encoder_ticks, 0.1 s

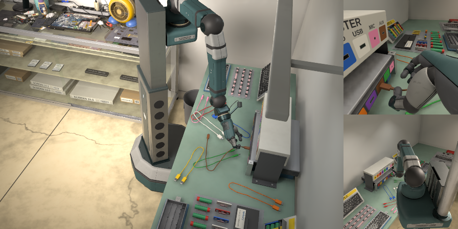R joints 85 77 89 -40 56, 154 -638 81, 54 -40 -75, -59 -81 0, 14, tips 17 27 106, 17 67 107, 6 45 69. Torso joints 858. Base. Camera -496 -1496 1255, 24 68 -69, 95 -33 0
3014,2924,3064,1595,2683,14,17,27,106,17,67,107,6,45,69,858,0,0,2048

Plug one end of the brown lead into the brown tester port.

3032,2878,3135,1569,2597,13,17,27,106,17,67,107,6,44,74,858,0,0,2048
